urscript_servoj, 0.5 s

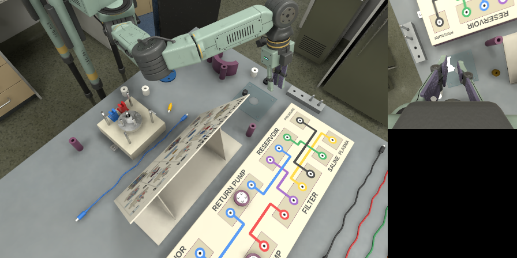R joints 26 111 -79 83 -86 96 -104, 811 170 134, 30 -3 -95, -29 -96 -6, 22. Torso joints 601. Base. Camera 938 -418 783, -29 37 -88, 75 66 3
servoj([0.4451, 1.9423, -1.3821, 1.4405, -1.5026, 1.6687, -1.8175])
rq_move(209)
set_torso([0.601])
set_base([0.000, 0.000, 0.0000])

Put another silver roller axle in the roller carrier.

servoj([0.1331, 1.8996, -1.4911, 1.0866, -1.6254, 1.5423, -2.2036])
set_base([0.000, 0.000, 0.0001])
